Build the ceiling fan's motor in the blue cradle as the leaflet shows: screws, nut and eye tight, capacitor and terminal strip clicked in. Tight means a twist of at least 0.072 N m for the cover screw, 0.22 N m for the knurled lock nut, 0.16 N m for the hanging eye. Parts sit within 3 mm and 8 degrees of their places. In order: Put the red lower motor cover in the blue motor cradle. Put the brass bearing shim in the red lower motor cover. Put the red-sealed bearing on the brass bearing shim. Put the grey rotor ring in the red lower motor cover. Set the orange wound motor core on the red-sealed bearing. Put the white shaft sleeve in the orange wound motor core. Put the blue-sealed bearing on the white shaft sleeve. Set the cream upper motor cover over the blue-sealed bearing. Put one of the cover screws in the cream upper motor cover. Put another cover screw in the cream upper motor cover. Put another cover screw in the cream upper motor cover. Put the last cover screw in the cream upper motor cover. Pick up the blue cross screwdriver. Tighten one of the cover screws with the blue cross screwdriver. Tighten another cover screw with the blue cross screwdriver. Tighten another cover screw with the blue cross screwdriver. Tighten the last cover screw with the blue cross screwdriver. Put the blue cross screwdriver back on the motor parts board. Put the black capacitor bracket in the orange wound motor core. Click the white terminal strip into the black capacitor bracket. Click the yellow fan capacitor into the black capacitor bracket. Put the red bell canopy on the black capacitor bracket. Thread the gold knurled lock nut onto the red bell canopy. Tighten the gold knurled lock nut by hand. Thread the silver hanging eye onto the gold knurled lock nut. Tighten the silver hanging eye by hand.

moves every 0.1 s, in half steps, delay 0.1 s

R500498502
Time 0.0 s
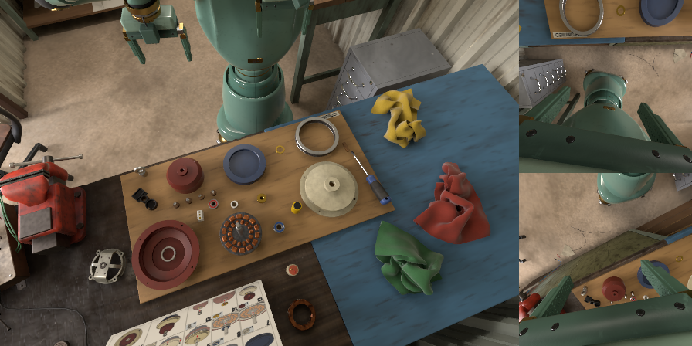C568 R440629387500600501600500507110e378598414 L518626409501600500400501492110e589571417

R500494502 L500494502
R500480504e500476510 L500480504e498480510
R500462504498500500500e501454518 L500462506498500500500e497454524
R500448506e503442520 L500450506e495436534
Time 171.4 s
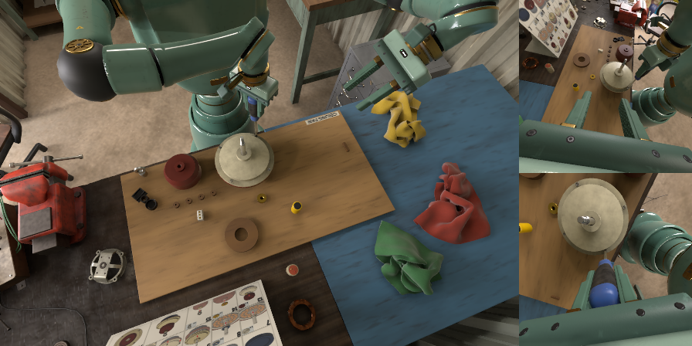C568 R499648360501600499425501566029e433579333 L551611342432570478469499595045e594604420

R498508504500614502500
R498508502500612502500
R498508500502612502500
R498508502500614502500
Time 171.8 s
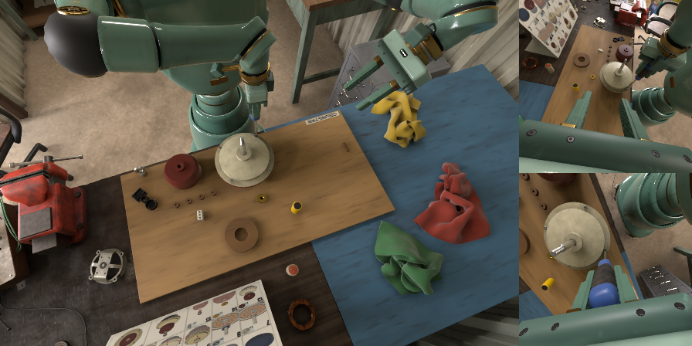C568 R499648360501600499496501600029e435569337 L551611342432570478469499595045e594604419

R498508500500614502500
R498506500500614502500
R498508502498612502500
R496506502498612502500
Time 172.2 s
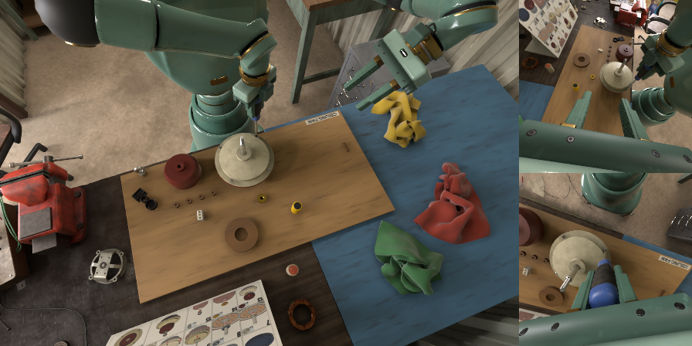C568 R500648360501600501570499571029e437560343 L551611342432570478469499595045e594604420

R496506500498612502500
R496506498500614502500
R496506500498614502500
R498506498498612504500
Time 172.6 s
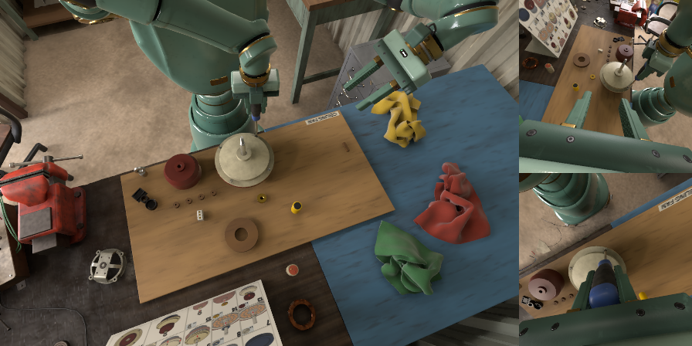C568 R500648360501600501599499488029e442549353 L551611342432570478469499595045e594604419

R498506498498606504500
R494506498498568502500
R494506500498526502500
hold
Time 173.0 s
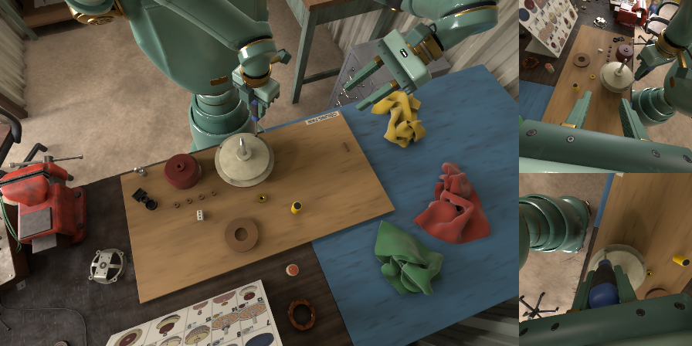C568 R500648360501600501576500435029e444545359 L551611342432570478469499595045e594604419

R496506500498500504500
R500498500500500500500
R498492502498500502500
R496486502498490504500e492502490
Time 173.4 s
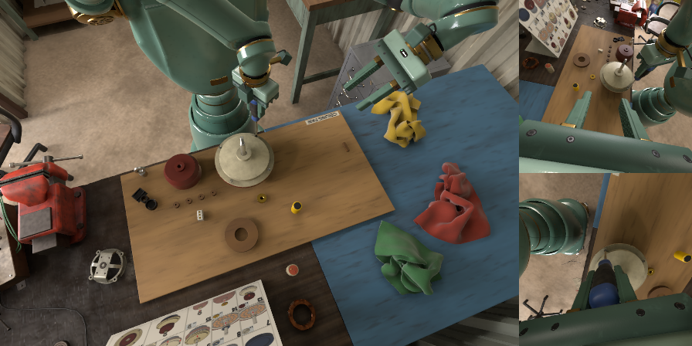C568 R500648360502600501574499433029e444545360 L551611342432570478469499595045e594604419

R498488506498448504500e476530449
R500494502502404502500
R498500498502382500500
R498500500502378500500
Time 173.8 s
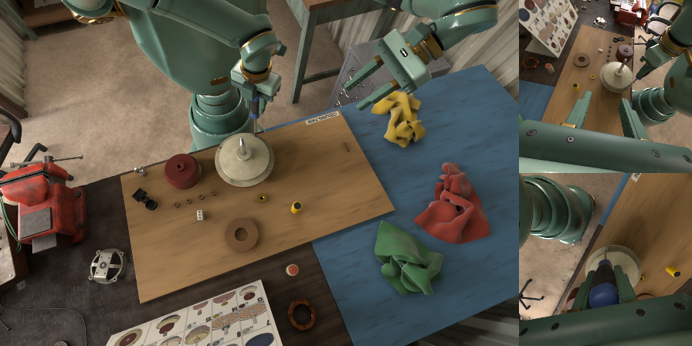C568 R500646361499600500593501463029e441550352 L551611342432570478469499595045e594604420

R498498504502378500500
R498498502502376500500
R496500500502378500500
R496500502500378500500
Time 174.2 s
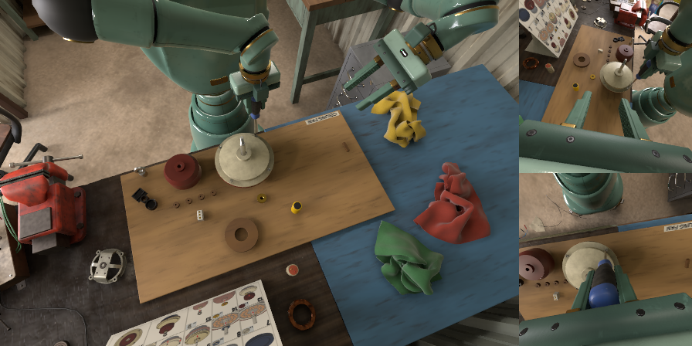C568 R499646360500600500587500550029e436561341 L551611342432570478469499595045e594604420

R500498504500378502500
R500498504500378502500
R498500498502378500500
R498500498502376500500
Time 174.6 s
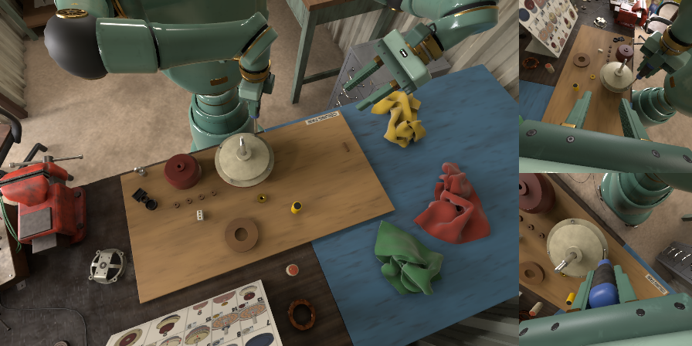C568 R499646361500600500516500599029e434572335 L551611342432570478469499595045e594604420

R498500500500376500500
R500498500500378500500
R500498500500378500500
R500498500500376500500
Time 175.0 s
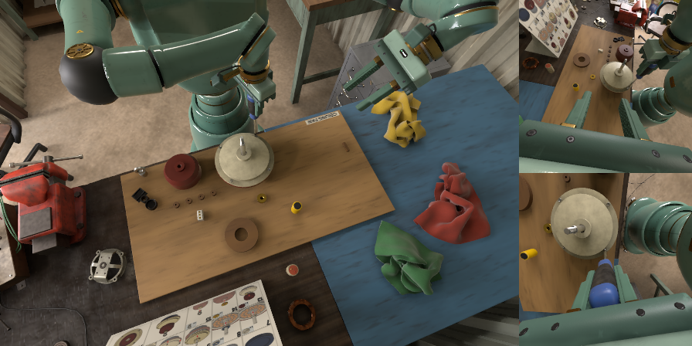C568 R499646360500600500425500566029e433586331 L551611342432570478469499595045e594604420

R500500500500378500500
R500500500500378500500
R502498500500378500500
R502498500500378500500
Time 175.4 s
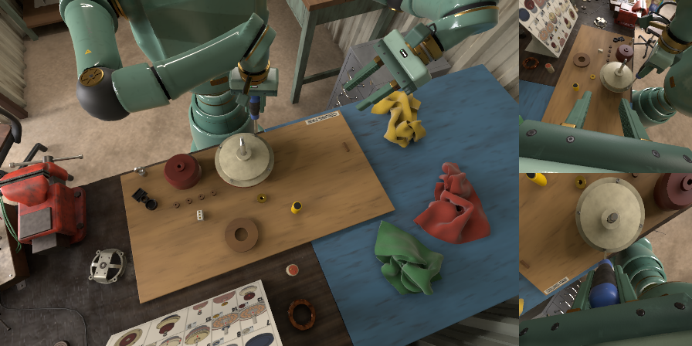C568 R499646360500600500400500493029e433594331 L551611342432570478469499595045e594604419

R502500500500378500500
R502500500500376500500
R502498502500378500500
R502498502500378500500e512548512
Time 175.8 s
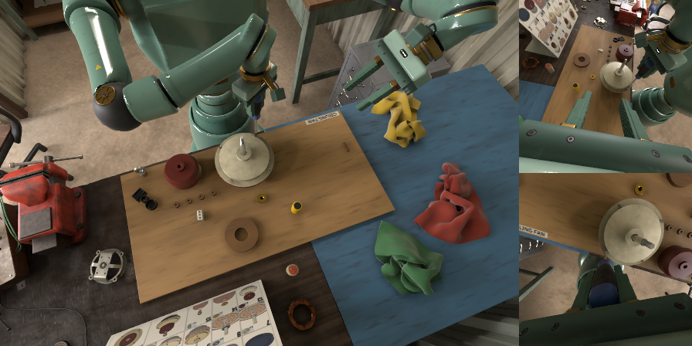C568 R499646359500600500443500418029e434603331 L551611342432570478469499595045e594604419

R502498504498376500500e510538512
R502500502500376500500e506518506
R500498502500378500500e504506504
R500500504500386502500
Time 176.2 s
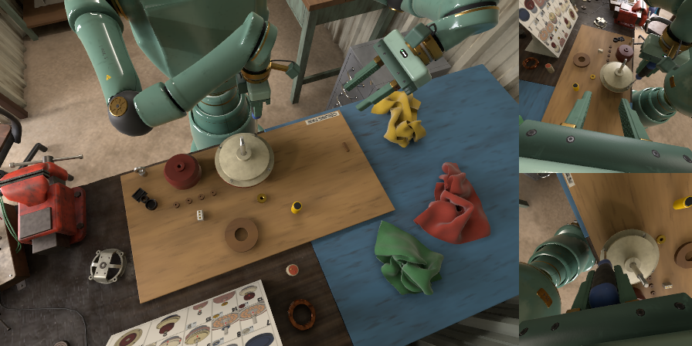C568 R500646360500600500530500405029e436611333 L551611342432570478469499595045e594604420

R500502502500420500500
R500504502500460500500
R498502500500486500500
hold
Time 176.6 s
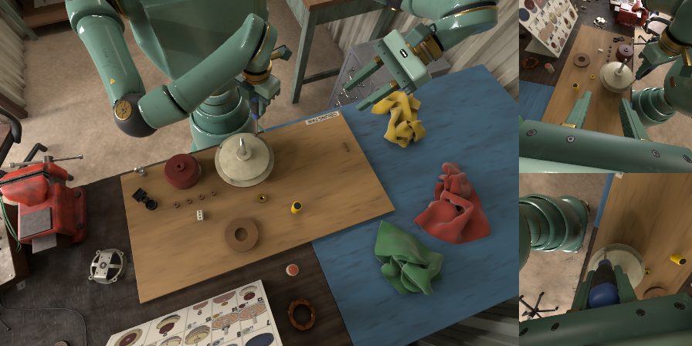C568 R500647360500600500578500437029e437614335 L551611342432570478469499595045e594604420

hold
R500498502
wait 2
R500502502
R498506502
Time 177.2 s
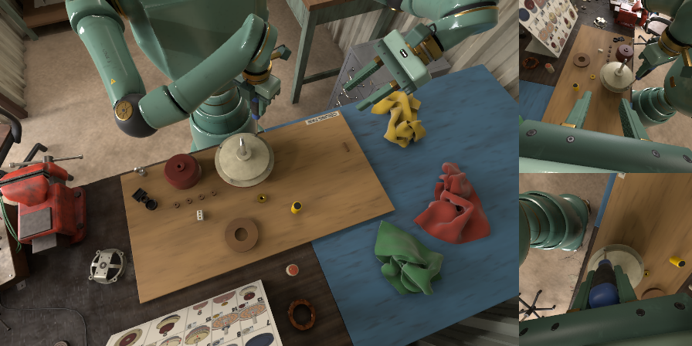C568 R500647360500600500579500439029e437615335 L551611342432570478469499595045e594604420

R498510502
R500512500
R500512500500522500500
R498510500500564498500
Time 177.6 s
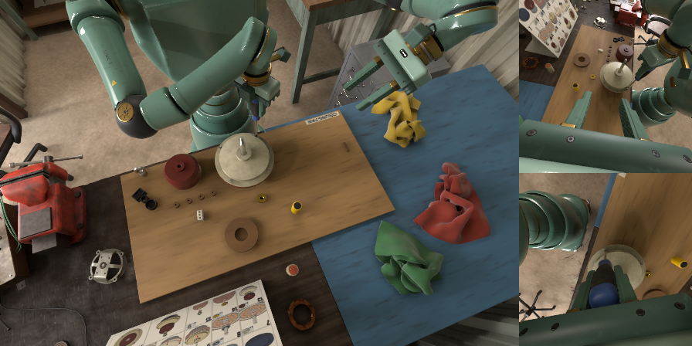C568 R500649360499600500579501438029e437616335 L551611342432570478469499595045e594604420

R498510500500596498500
R498508500500608500500
R500508500500610502500
R500506500500610502500
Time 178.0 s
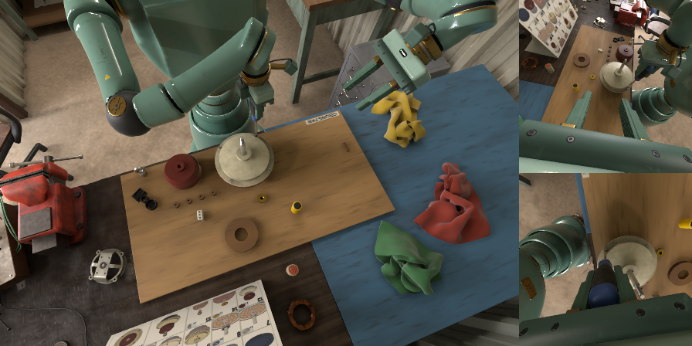C568 R500649360501600500532500405029e435609333 L550611342432570478469499595045e594604420

R496506500500610500500
R496506500500610500500
R494506502500610500500
R494508502500610500500
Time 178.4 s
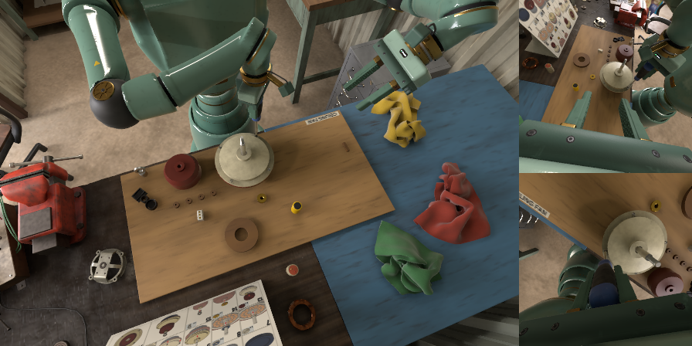C568 R500649360501600500454500411029e434599331 L551611342432570478469499595045e594604420

R496508500502610502500
R496506500502610502500
R494508502502610502500
R496508504500610502500
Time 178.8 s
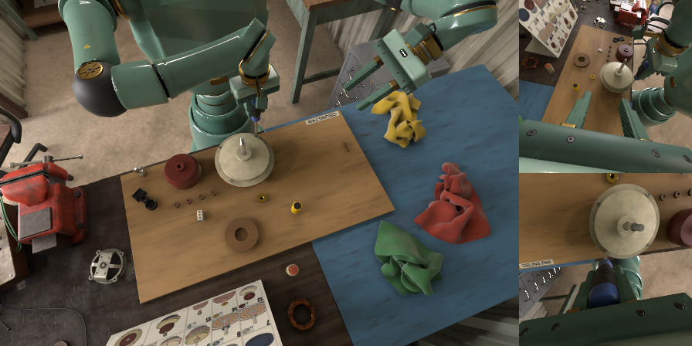C568 R499648360501600500402501479029e433586331 L551611342432570478469499595045e594604420

R496508504500612502500
R496508506500610502500
R496508502502610502500
R496508502502610502500
